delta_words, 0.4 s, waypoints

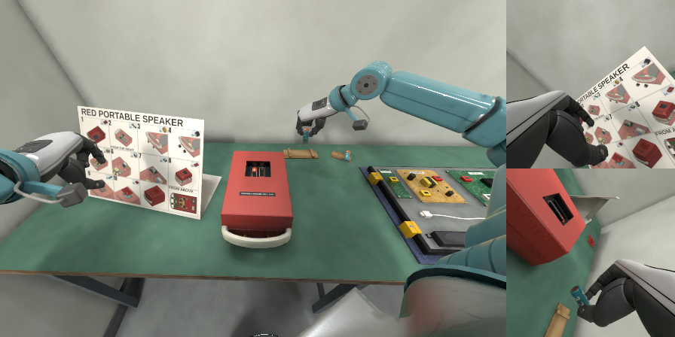R 178 303 498, 11 92 37, -96 0 28, 4, tips 15 33 125, 16 61 126, 6 45 63. L -316 243 254, -11 91 40, 26 42 -87, 23, tips 15 -20 124, 15 -73 125, 6 -43 74. Base. Head -29 43. Camera 484, 0 68 73, 100 0 0

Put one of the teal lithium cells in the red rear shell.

R left 91 up 19 near 43 ccw 5 close 4t501508498i501492498m500500500 L right 0 close 1t500500500i499500500m500500500
